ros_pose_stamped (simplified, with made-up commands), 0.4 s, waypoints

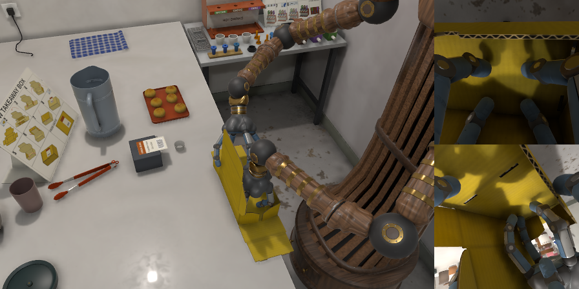R 601 -98 833, 16 66 -73, -17 75 64, 151, tips 0 -86 180, 87 -1 180, 0 85 180, -86 0 180. L 604 41 776, 5 -15 -99, -71 69 -14, 58, tips 0 38 178, 40 0 179, 0 -39 179, -43 -1 180. Base. Camera 919 797 1836, -18 -70 -69, -97 25 0
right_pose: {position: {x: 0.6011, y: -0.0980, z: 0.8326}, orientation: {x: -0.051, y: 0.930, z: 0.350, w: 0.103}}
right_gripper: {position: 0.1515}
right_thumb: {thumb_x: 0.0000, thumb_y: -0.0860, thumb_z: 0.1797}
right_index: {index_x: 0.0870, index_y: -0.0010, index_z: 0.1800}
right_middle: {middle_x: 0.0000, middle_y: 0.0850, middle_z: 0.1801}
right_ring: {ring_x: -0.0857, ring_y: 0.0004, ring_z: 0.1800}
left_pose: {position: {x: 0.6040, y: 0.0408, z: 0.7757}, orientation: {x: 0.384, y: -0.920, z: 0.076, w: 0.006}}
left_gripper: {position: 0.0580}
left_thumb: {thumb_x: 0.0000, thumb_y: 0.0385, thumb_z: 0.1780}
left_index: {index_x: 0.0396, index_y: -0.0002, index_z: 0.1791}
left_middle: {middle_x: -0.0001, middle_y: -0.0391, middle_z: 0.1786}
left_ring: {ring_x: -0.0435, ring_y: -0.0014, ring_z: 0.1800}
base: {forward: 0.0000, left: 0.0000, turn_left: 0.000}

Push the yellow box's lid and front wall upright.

right_pose: {position: {x: 0.6038, y: -0.0972, z: 0.8312}, orientation: {x: -0.044, y: 0.912, z: 0.393, w: 0.108}}
right_gripper: {position: 0.1273}
right_thumb: {thumb_x: 0.0000, thumb_y: -0.0857, thumb_z: 0.1794}
right_index: {index_x: 0.0866, index_y: -0.0001, index_z: 0.1790}
right_middle: {middle_x: 0.0000, middle_y: 0.0852, middle_z: 0.1793}
right_ring: {ring_x: -0.0866, ring_y: 0.0001, ring_z: 0.1790}
left_pose: {position: {x: 0.6081, y: 0.0386, z: 0.7646}, orientation: {x: 0.370, y: -0.925, z: 0.080, w: -0.040}}
left_gripper: {position: 0.0721}
left_thumb: {thumb_x: 0.0000, thumb_y: 0.0531, thumb_z: 0.1831}
left_index: {index_x: 0.0404, index_y: -0.0003, index_z: 0.1793}
left_middle: {middle_x: -0.0001, middle_y: -0.0403, middle_z: 0.1782}
left_ring: {ring_x: -0.0453, ring_y: -0.0010, ring_z: 0.1812}
